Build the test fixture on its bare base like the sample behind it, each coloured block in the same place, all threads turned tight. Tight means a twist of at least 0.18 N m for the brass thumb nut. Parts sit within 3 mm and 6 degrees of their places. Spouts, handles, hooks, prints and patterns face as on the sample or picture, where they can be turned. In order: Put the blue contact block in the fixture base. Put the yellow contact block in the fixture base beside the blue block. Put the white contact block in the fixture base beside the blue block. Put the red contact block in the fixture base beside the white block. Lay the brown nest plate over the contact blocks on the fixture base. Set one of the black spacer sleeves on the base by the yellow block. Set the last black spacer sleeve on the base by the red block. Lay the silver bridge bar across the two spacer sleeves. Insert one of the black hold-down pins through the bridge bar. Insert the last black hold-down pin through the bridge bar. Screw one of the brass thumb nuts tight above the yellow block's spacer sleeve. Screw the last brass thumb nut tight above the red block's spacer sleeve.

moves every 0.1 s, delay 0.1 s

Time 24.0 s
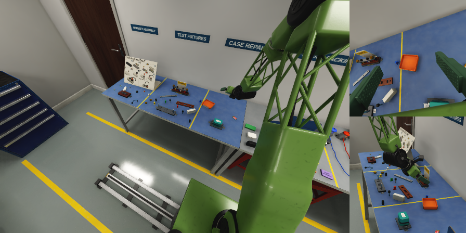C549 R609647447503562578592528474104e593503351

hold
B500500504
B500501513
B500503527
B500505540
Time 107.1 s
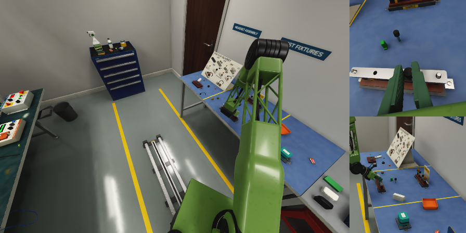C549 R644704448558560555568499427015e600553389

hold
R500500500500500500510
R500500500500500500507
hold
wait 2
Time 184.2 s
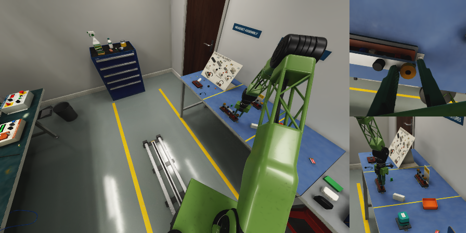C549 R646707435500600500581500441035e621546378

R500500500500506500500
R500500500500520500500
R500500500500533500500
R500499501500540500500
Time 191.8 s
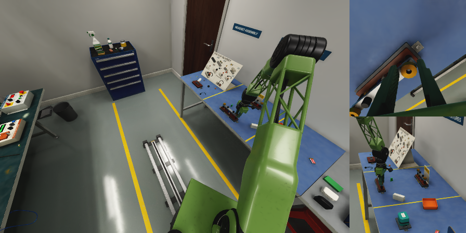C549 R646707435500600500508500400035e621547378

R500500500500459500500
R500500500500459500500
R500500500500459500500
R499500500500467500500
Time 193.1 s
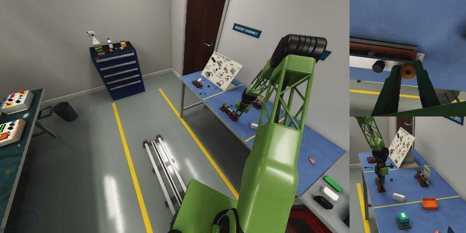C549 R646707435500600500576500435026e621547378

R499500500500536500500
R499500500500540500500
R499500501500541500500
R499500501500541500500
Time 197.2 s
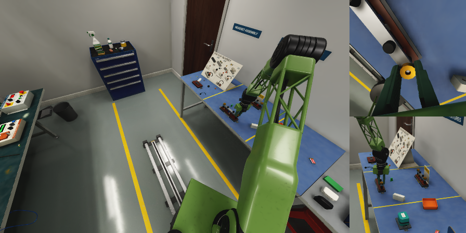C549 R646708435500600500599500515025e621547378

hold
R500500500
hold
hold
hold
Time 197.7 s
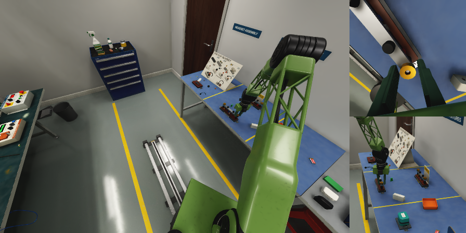C549 R646708435500600500599500514034e621547378

R500500500500501500466
R500500500500505500500
R500500500500515500500
R500500500500522500500
R500500500500516500500
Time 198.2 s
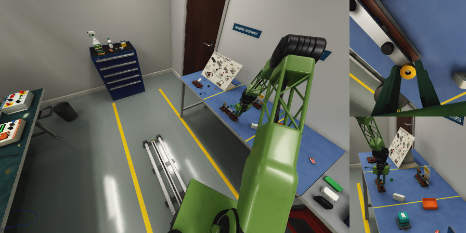C549 R646708435500600500600500504026e621547378

hold
R500499500500502500500
hold
R500499500500501500510
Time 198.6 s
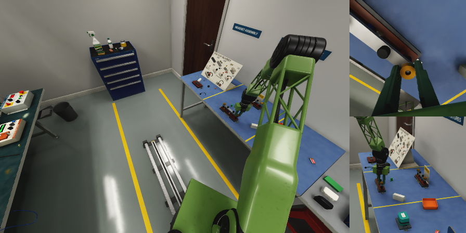C549 R646708435500600500600500491025e621547378

R500499500500501500508
hold
hold
hold
hold
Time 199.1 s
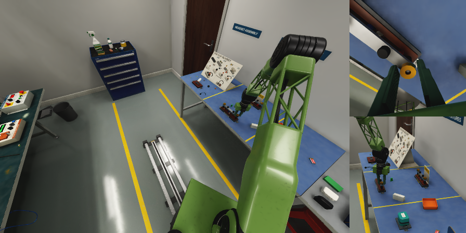C549 R646707435500600500600500490033e621547378

R500492500
R500483499
R496473492
R493469484
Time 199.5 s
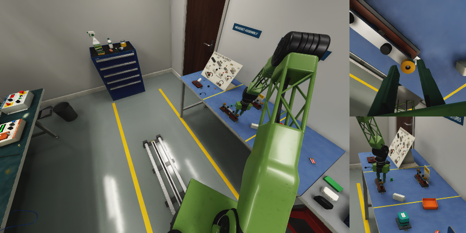C548 R646703434500600500600500490033e620544377

R489470475
R486475469500500500517
R486479468
R487482471
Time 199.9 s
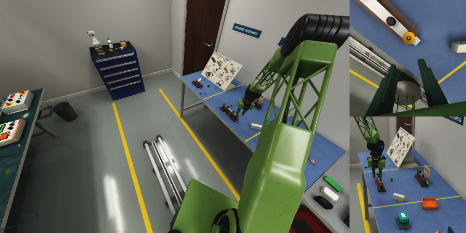C549 R641691423500600500600500490043e617531369

R490486478
R493490485
R496495492
hold
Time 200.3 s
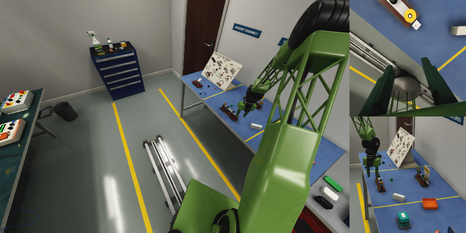C549 R637685414500600500600500490050e614522363

R500500500
hold
hold
hold
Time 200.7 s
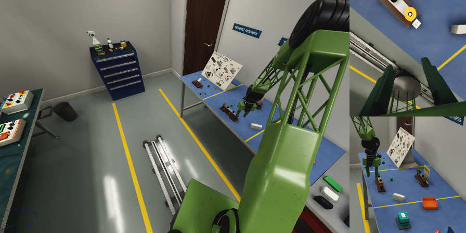C548 R637685414500600500600500490050e614521362

hold
hold
hold
hold
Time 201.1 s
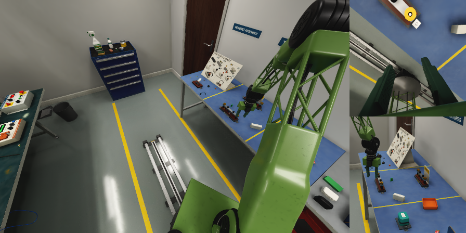C549 R637685414500600500600500490050e614521362

done
